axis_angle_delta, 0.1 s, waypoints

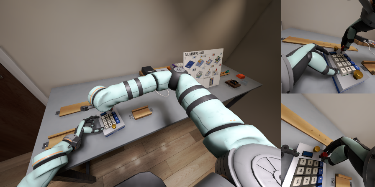R 508 -40 63, -1 0 -100, 95 -31 -1, 14, tips 13 25 104, 20 52 105, 5 51 105. L 451 31 35, 16 -85 -49, -98 -18 -1, 39, tips 17 -4 105, 15 -75 106, 6 -37 61. Base. Camera 175 -36 488, 62 -34 -71, -40 -91 8

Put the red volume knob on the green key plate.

right position: 0.0 0.0 0.0; rotation: 0.00 0.13 0.99 0.8; gripper: 0.0; thumb: 0.1 0.4 -0.1; index: 0.0 -0.3 -0.1; middle: 0.0 -0.2 -0.1
left position: 0.0 0.0 -0.4; rotation: 0.63 0.77 -0.12 0.7; gripper: 3.8; thumb: -0.4 0.0 0.0; index: -0.4 0.1 0.0; middle: 0.0 0.0 0.0
base: 0.0 0.0 0.0
